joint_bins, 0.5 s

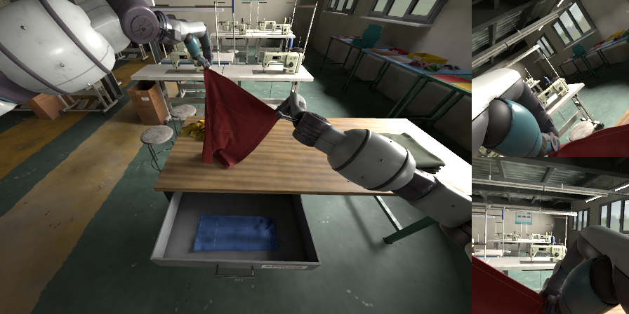R joints 69 51 -54 117 -1 -61 100, 818 -192 1121, 69 30 -66, 72 -43 55, 0, tips 18 49 152, 29 60 154, 3 60 154. L joints 109 50 -71 105 62 -48 33, 822 105 1312, 42 -24 -87, -75 45 -49, 0, tips 23 -56 152, 27 -69 154, 9 -57 153. Torso joints 501. Base. Head 0 45. Camera 184 0 1471, 71 0 -71, 0 -100 0

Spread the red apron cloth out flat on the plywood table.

166 154 122 121 189 150 66 0 128 128 128 128 128 128 128 128 128 130 116 128 127 108 119 150 0 128 128 128 128 128 128 128 128 128 128 128 128 128 128 128
